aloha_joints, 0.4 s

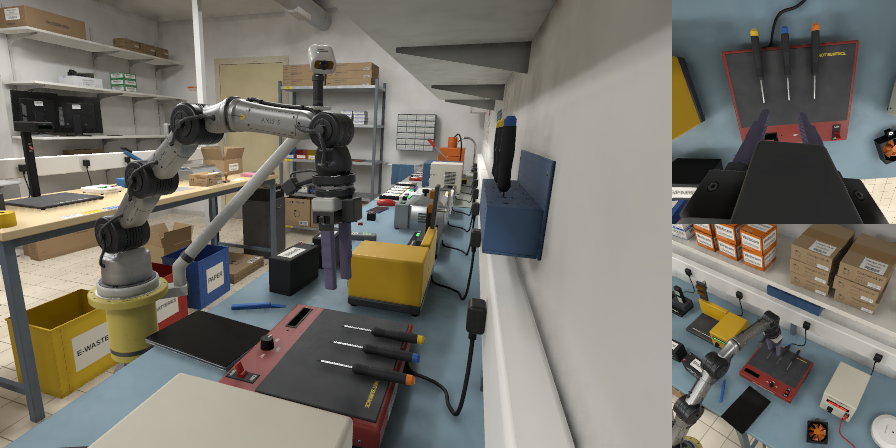R joints -35 42 1 53 0 79 0, 475 336 167, 6 4 -100, 58 -82 0, 42. Camera 1025 59 408, -87 43 -24, 44 90 2
[-0.616, 0.738, 0.024, 0.925, -0.002, 1.379, 0.000, 0.53]

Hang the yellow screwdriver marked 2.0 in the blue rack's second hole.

[-0.701, 0.948, -0.013, 0.711, 0.005, 1.392, -0.071, 0.53]
